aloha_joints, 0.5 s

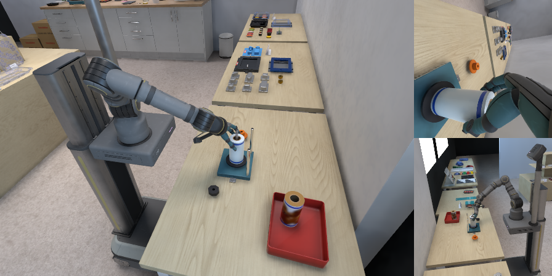R joints 73 40 65 114 18 33 -135, 500 -11 125, 54 0 -84, -1 100 0, 59, tips 13 4 105, 18 75 105, 3 76 106. Torso joints 579. Base. Camera 590 -702 708, -22 75 -63, 97 23 -6
[1.277, 0.700, 1.141, 1.982, 0.306, 0.573, -2.350, 0.74, 0.013, 0.004, 0.105, 0.018, 0.075, 0.105, 0.003, 0.076, 0.106, 0.579, 0.000, 0.000, 0.000]

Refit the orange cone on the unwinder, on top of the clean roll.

[1.535, 0.455, 1.385, 2.120, 0.495, 0.649, -2.269, 0.85, 0.013, -0.002, 0.104, 0.018, 0.080, 0.105, 0.003, 0.080, 0.105, 0.580, 0.000, 0.000, 0.000]
